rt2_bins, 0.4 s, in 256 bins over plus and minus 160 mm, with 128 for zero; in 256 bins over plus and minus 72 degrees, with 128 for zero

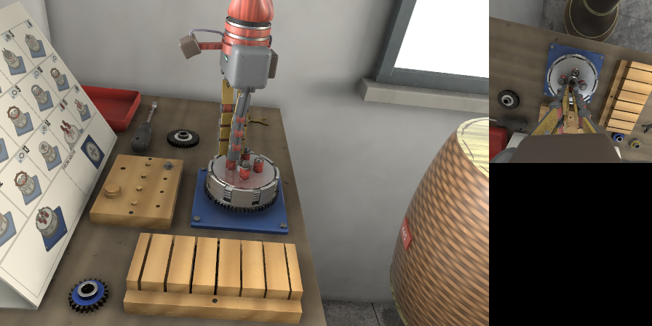R 524 18 932, 1 0 -100, -45 89 0, 7. Base. Camera 432 551 1256, 11 -83 -55, -97 -20 12

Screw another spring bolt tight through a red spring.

0 129 128 133 128 128 128 213 128 128 128
